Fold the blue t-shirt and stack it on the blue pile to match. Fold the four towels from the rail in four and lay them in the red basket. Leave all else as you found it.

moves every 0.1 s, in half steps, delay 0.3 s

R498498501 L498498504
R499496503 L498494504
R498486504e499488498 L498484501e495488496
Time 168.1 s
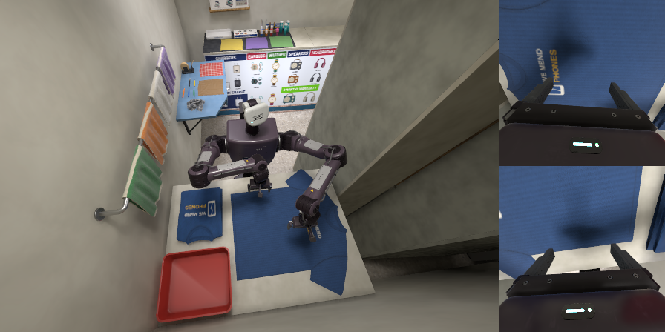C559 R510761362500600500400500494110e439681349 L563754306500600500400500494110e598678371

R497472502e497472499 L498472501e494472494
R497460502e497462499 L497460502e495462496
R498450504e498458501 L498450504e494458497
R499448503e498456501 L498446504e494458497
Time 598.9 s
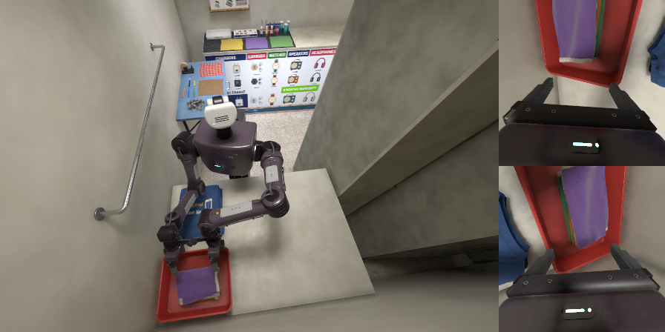C559 R410752265502589454505454411110e414751366 L457751269502589454495546588110e521663310

R555470524493504499500 L561470514496504500500
R556472526493504499500 L563472515495506498500
R556476526496506500500 L565476514495506498500
R557478523496506500500 L565480514495504498500
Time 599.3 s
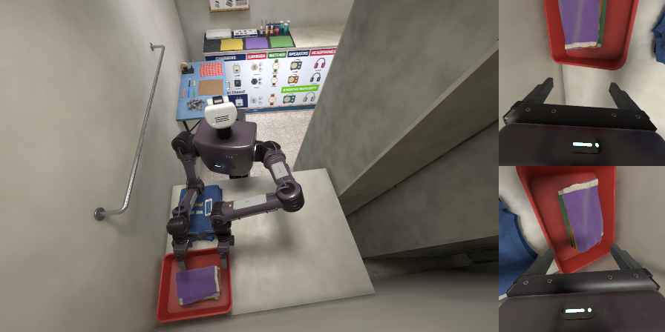C559 R421744270500587450501450413110e413752367 L469743271500587450499550587110e535657314

R557484523495504498500 L564486512496504500500
R554488522496504498500 L561488511496504500500e568504535
R551490522497504499500 L559490510496504500500e562506536
R544492521497502499500 L549494509497504499500
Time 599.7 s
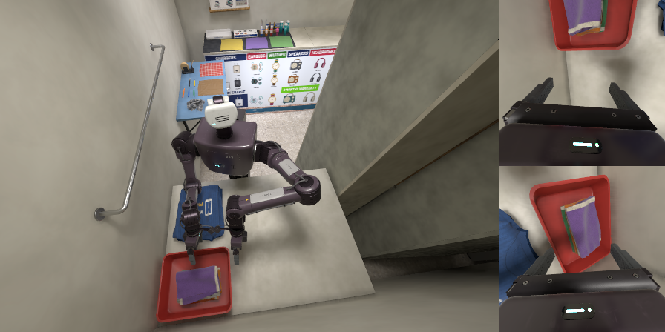C559 R434739275497584446497446416110e409752367 L483739274498584447502553584110e551656319

R524496514 L529498507
hold
R497500499500500500500
hold
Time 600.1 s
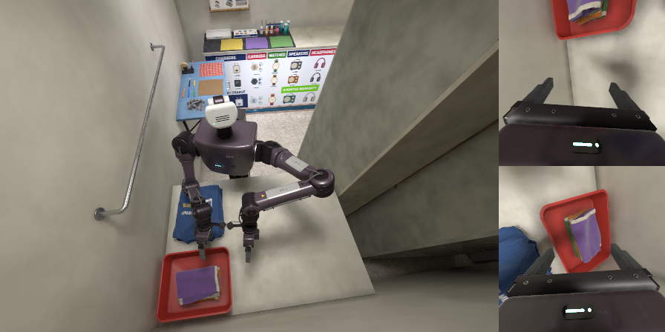C559 R444737279496583444495444417110e407751365 L495737276496583445505556583110e566658327

R499498503
hold
hold
R498498504
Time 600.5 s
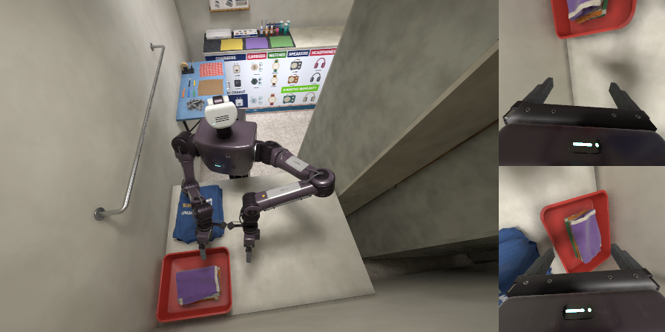C559 R444737279496583444495444417110e406751365 L495737275496583445505555583110e566658328

R495498503 L498498504
hold
hold
R499498503
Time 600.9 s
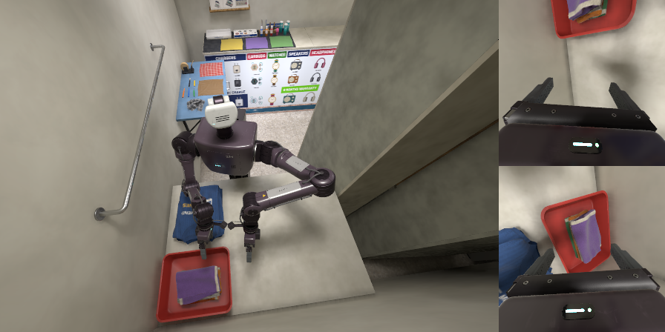C559 R445737279496583444495444417110e407751365 L496737276496583445505556583110e567658328

hold
R500504496500500500460
R499512482502498499460
R499520470504496500460
R500526463507496501500
R501530461506494499500
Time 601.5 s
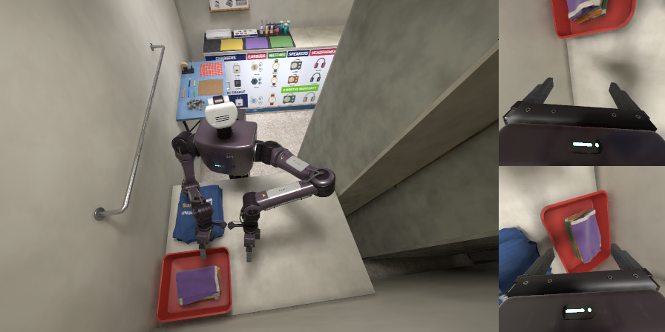C559 R445737278496583445495444417110e407751365 L495737276496583445505556583110e567658328

R500534459506494499460
R501538458506494499460
R501542458507494501460
R500546459507494501460
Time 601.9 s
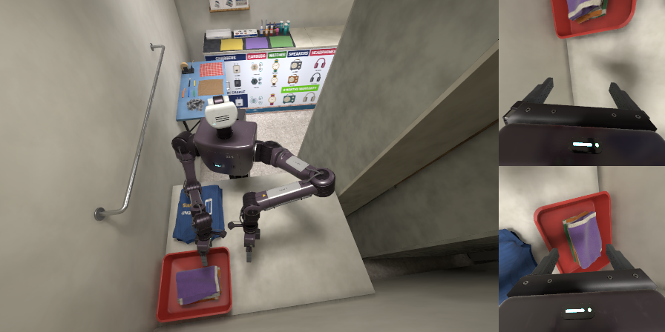C559 R445743270499586449498449414084e411750363 L495737276496583445505556583110e567658328

R501546461506494499460
R501546465507496501500
R501548469509498500500
R503546473509500500500
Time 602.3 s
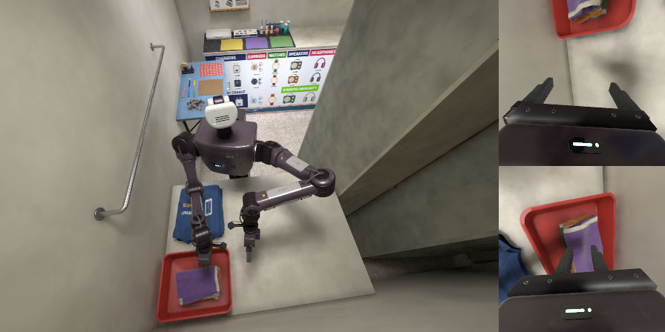C559 R445753260501589454502454411027e415747359 L495737276496583445505556583110e567658328

R503544477509500500500
R502540483507500501500
R501536486507500501500
R500532491
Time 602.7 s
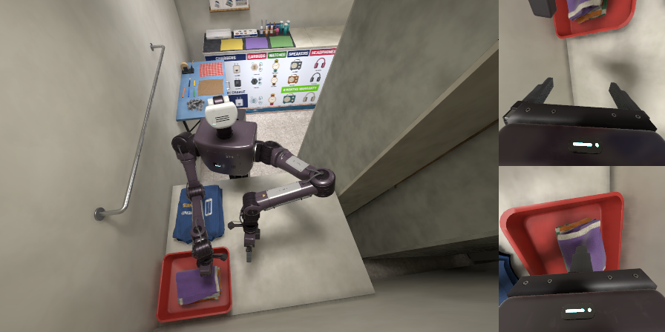C559 R446764252502592461504461408000e417744355 L495737276496583445505556583110e567658328

R501528493
R500530496
R497530495500500500500
R497526495
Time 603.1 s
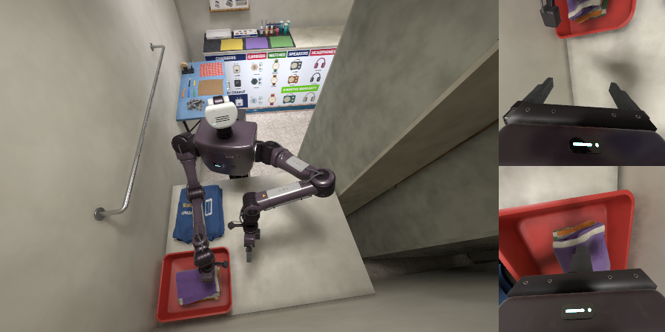C559 R447773248501594466504466406000e419741351 L495737276496583445505556583110e567658328

R499520494
R502516495
R502516495
R499512494
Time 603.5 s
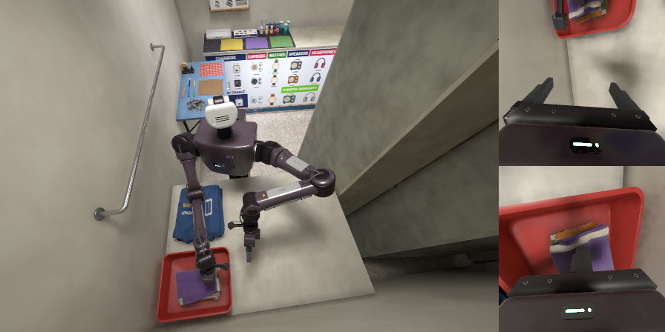C559 R447780246501594466504466406000e418741351 L495737276496583445505556583110e567658328

R498506497
R498502497
R500500496
R499492498
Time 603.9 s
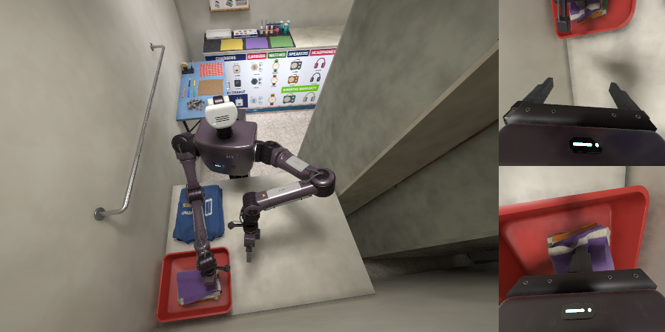C559 R447783244501594466504466406000e419740349 L495737276496583445505556583110e567658328

R499480503
R499472503
R498470504
R498474504
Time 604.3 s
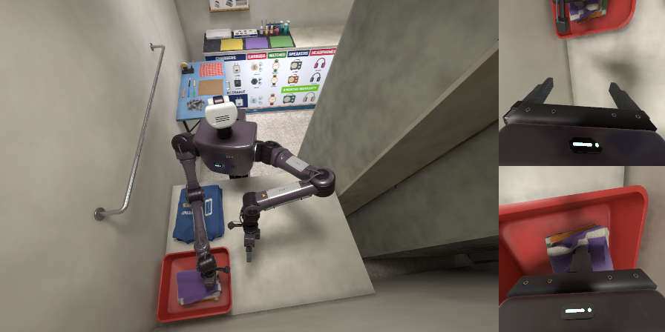C559 R447783243501594466504466406000e419739349 L495737276496583445505556583110e567658328

hold
hold
hold
hold
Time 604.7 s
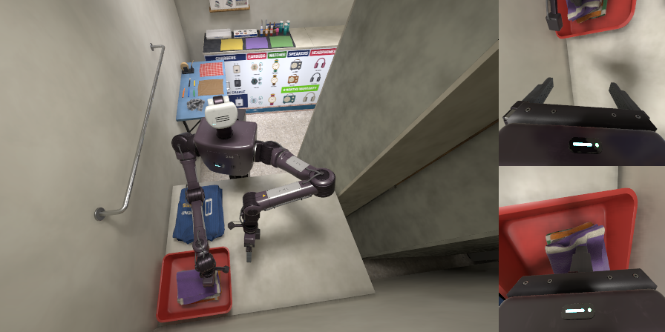C559 R447777244501594466504466406000e419738348 L495737276496583445505555583110e567658328

hold
R498498504
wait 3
R496482509497500499540
R495464516495500498540
R496452521493500499540
R494448526491500500540
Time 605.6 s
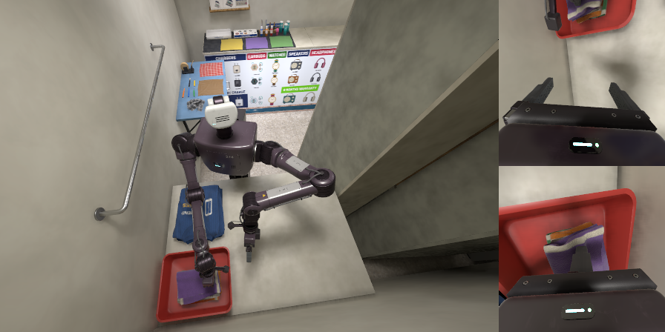C559 R447777244501594466504466406000e419738348 L495737276496583445505556583110e567658328

R495446532491500500540
R496446537491502500540
R496444541491504500540
R494442547491506500540
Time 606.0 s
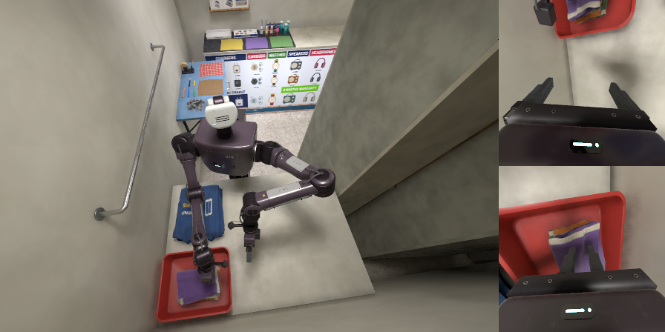C559 R447768248502592461504461408030e418742352 L495737276496583445505556583110e567658328

R494444550493506499536
R495446551493506499500
R494450554491506500500
R495454556491506500500e474510515
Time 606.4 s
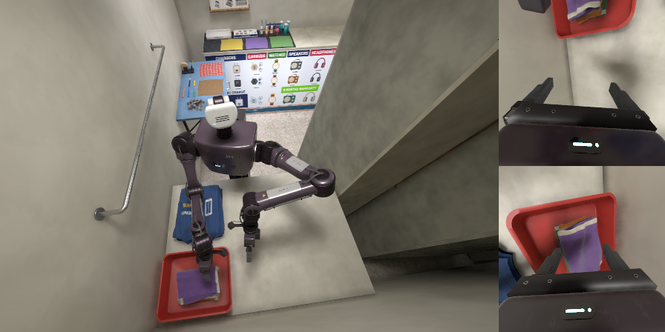C559 R446757255500589455502455411081e415746357 L495737276496583445505556583110e567658328

R494460554493504499500e475508512
R495466551493504499500
R496470546496504500500
R497476539496504500500
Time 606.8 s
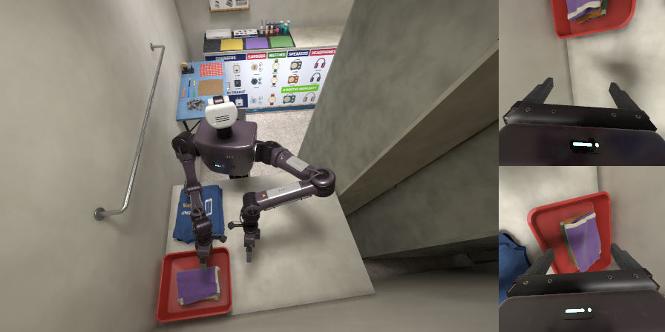C559 R445744268498585448498448415110e411749362 L495737276496583445505556583110e567658328

R497488523
R496496509
hold
hold
